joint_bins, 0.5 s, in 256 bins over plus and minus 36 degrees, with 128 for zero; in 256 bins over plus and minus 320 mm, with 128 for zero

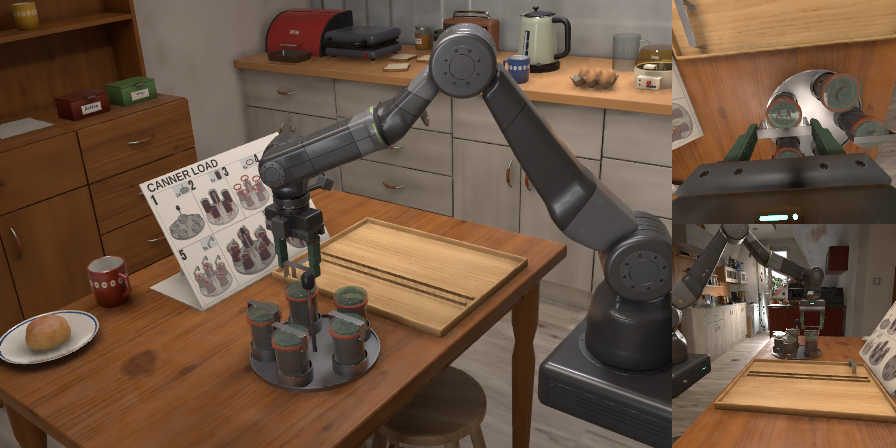R joints -29 47 64 0 69 -61, 616 237 903, 0 0 -100, -100 0 0, 74. Torso joints 392. Base. Camera -292 1112 1536, 62 -68 -40, -76 -65 -8

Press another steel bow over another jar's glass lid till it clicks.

128 132 130 128 122 128 148 128 128 128 128
